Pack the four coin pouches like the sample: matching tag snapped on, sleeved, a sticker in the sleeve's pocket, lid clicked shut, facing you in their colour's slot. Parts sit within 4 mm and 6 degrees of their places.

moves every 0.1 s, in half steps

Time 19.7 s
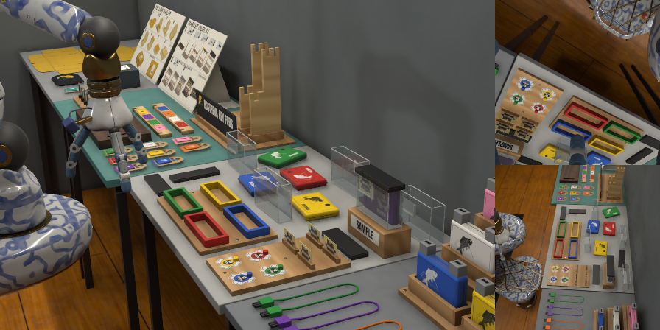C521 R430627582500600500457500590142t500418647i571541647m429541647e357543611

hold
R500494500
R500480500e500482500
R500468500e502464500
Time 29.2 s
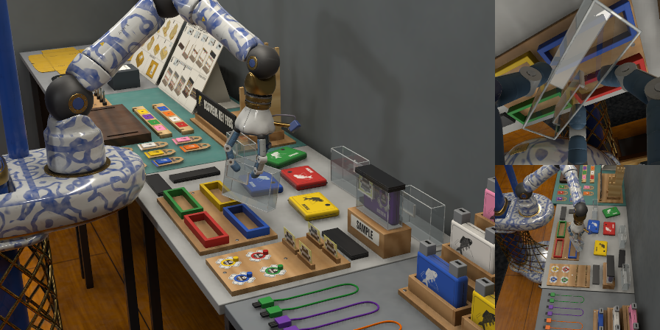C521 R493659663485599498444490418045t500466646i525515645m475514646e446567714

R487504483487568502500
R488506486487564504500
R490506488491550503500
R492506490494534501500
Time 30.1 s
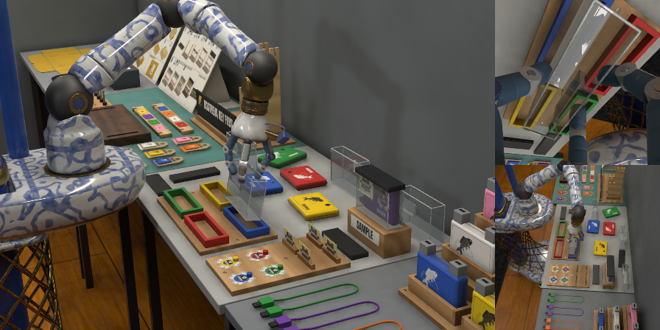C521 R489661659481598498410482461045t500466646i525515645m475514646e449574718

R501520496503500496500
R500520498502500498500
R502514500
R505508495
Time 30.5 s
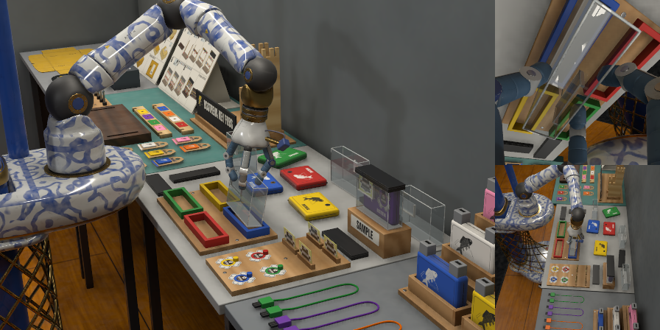C521 R489665658483598499410484461045t500466646i525515645m475514646e451575717

R506504491
R506504499494500497500
R504506509491500492500
R495508507496500487500
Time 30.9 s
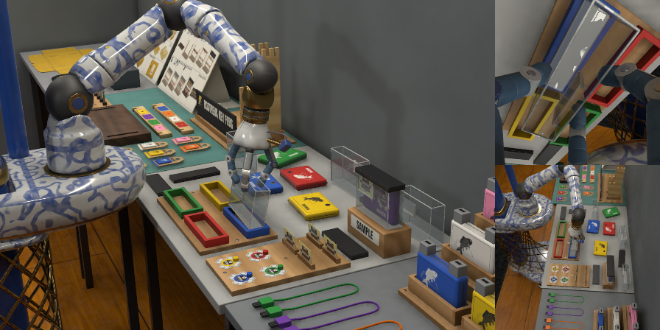C521 R491666658485599496409485461045t500466646i525515646m475514646e450576718

R486508498503500482500
R481506493508500479500
R481508493508500479500
R489512496
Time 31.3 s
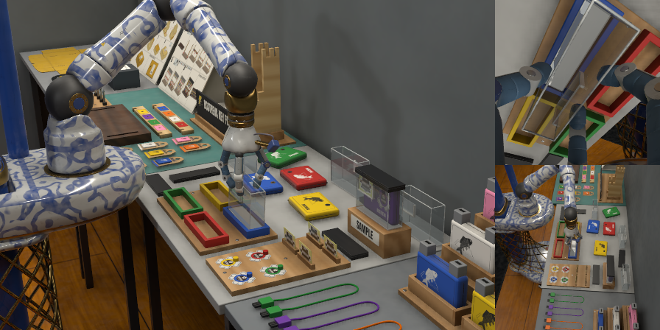C521 R488668658500600501408500460045t500466646i525514646m475514646e446569716

R494516499501500496500
R498514500
R498508500
R500504500
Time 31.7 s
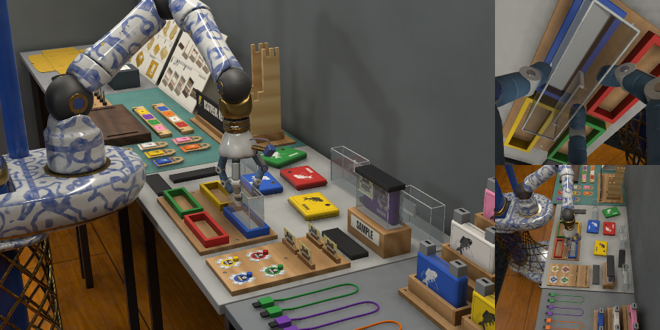C521 R487671658501600501408502460045t500465646i525514646m475514646e446569716

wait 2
R500500498t500509498i499496499m501495499
Rt500503500i500498500m500498500
Rt500499500i501500500m499500500
Rt500499500i502501500m499501500
Rt500499499m498501500
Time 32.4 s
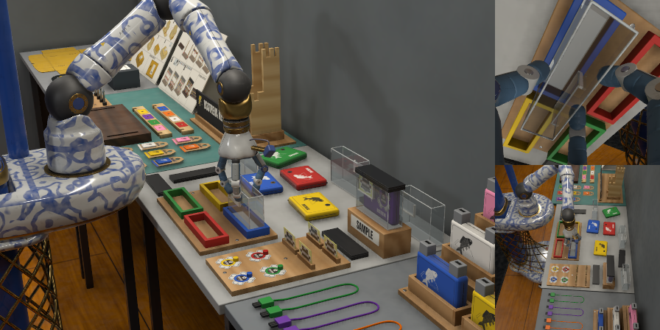C521 R487671657501600501408502460048t500463647i525515645m474515646e446569716

Rt500498500i503501500m498501500
Rt500495499i507504500m493503500
R500498500t500489500i513507501m488507500
Rt500492500
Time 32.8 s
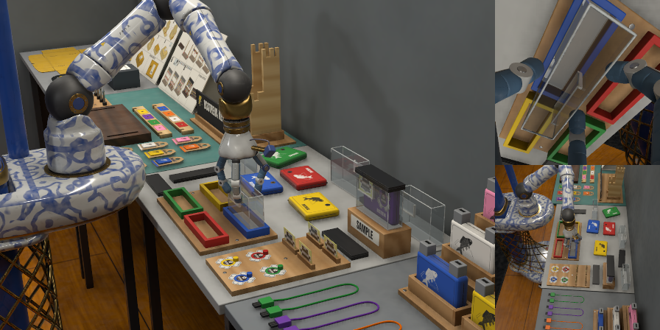C521 R487671657501600501408502460067t500455646i534520646m466520646e446569716

Rt500497501i508504501
Rm496502500
R500484500t500501500m498501501e497500506
R500464500
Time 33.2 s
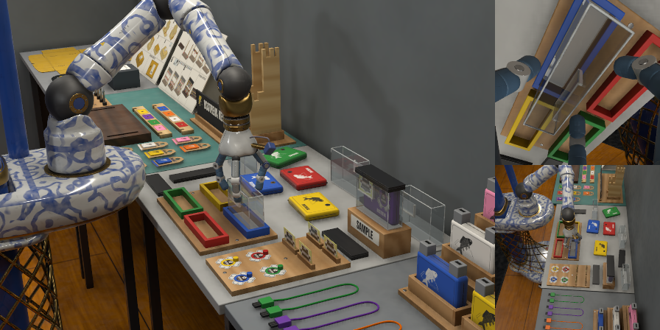C521 R487669657501600501408502460075t500454647i539523647m461522646e446569716

R500458514500488500500
R501462531500472500500
R501468551500454500500
R501476565500440502500
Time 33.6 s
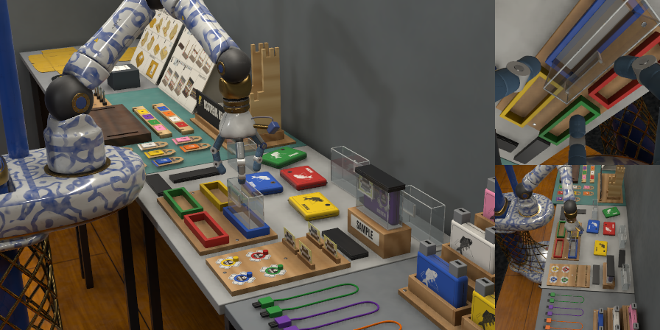C521 R487660666501600501422502437075t500454647i539523647m460523647e439563719

R501482573500434502500
R503486576500432500500
R501488575500432500500e459480515
R501490575500434500500
